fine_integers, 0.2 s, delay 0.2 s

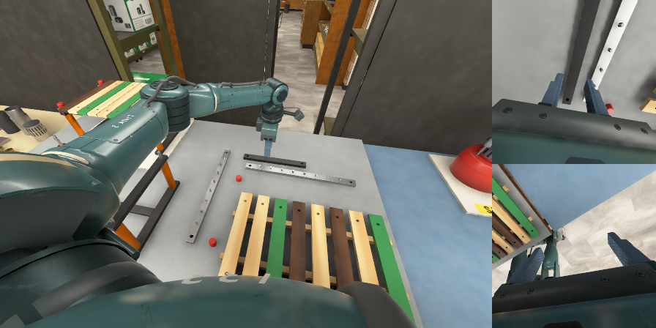R 329 -378 260, 0 0 -100, 0 -100 0, 110. L 606 237 60, 0 0 -100, -95 -30 0, 37. Base. Head 30 45. Camera 100 40 515, 62 35 -70, 49 -87 0
32918,-37811,26029,31411,-17,2,11000,60617,23740,6016,-25340,18536,36,3706,0,0,0,5165,7803

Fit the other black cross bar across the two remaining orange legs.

32926,-37818,26023,31413,-16,1,11000,61402,21340,2454,-25335,18523,11,3706,-10,3,-1,5160,7803
